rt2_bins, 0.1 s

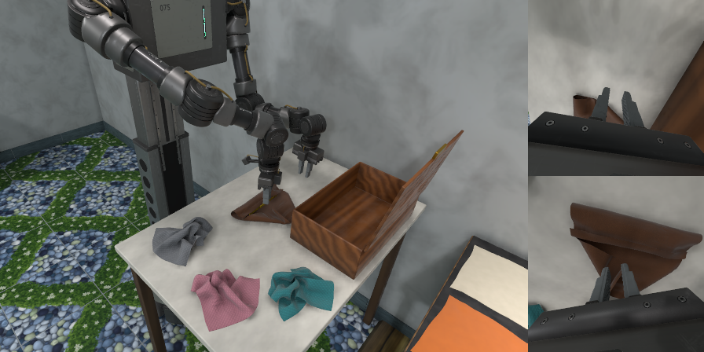R 476 48 72, 0 0 -100, -51 86 0, 20. L 475 263 83, -6 0 -100, 100 4 -6, 23. Base. Camera 1098 -664 822, -55 61 -57, 72 69 4

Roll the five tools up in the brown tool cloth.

0 130 131 127 129 128 115 208 129 131 129 129 126 128 201 128 128 128
